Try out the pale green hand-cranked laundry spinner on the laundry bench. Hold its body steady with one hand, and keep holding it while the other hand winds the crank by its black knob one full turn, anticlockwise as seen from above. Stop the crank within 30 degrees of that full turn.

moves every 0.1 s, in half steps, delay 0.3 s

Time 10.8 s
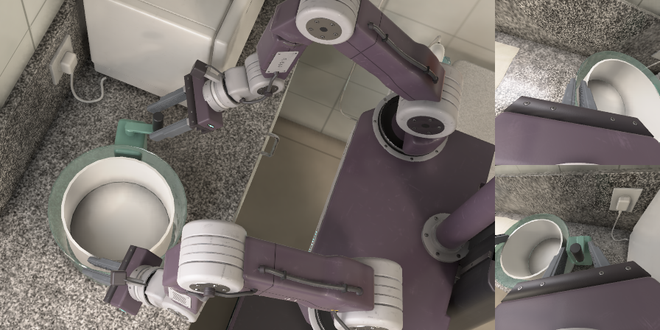C567 R491843416426567490487500599050e558736419 L464857346434567534539491592014e515748322

R537438504500500500515 L532450486
R531436504 L533436484
R521436503499500499510 L529428486500500500540
R514438502 L522422490500500500540
R509450502 L512430495500500500540
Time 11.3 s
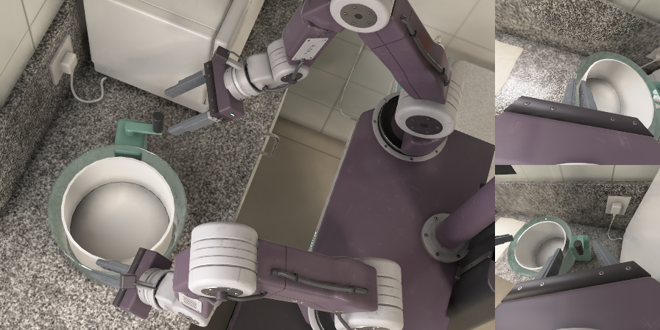C567 R500830417426567491487500599070e570725418 L470850343434567534539491592011e520741319

R506466503 L506448497500500500539
R501480501 L503470500
hold
L500498500
hold
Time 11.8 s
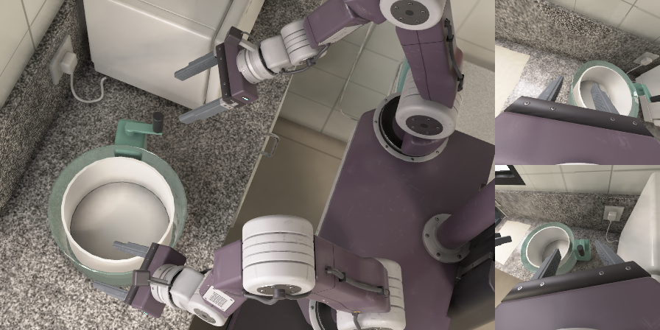C567 R504817418426567490487500599080e584716414 L474832340434567534538491592079e535725317

R503498500
hold
hold
hold
hold
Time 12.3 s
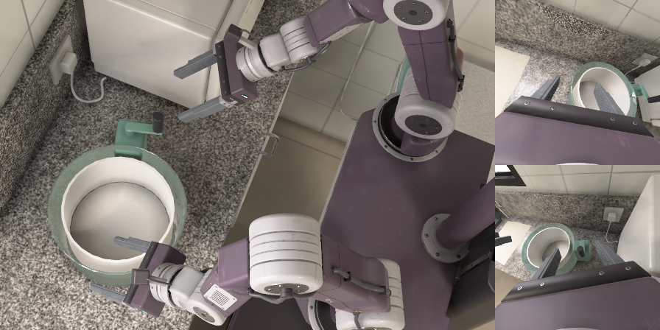C567 R503816418427567490487500599080e585716414 L474831340434567534539491592080e536724317

hold
hold
hold
hold
hold
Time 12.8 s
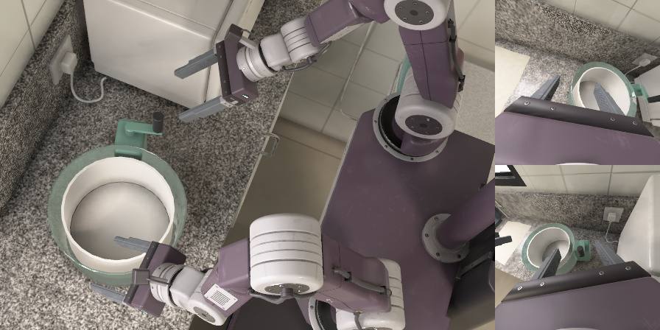C567 R503816418427567490487500599080e585716414 L474831340434567534539491592080e536724317

hold
hold
hold
hold
hold
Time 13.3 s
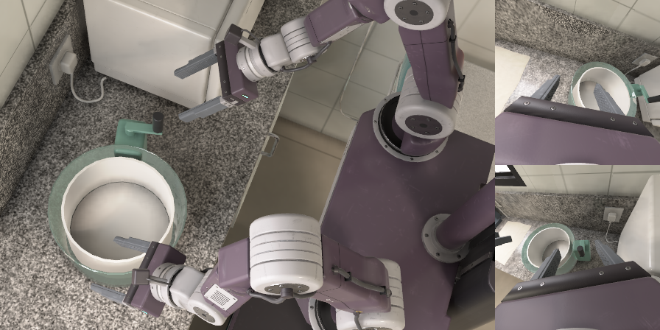C567 R503816418427567490487500599080e585716414 L474831340434567534539491592080e536724317

done
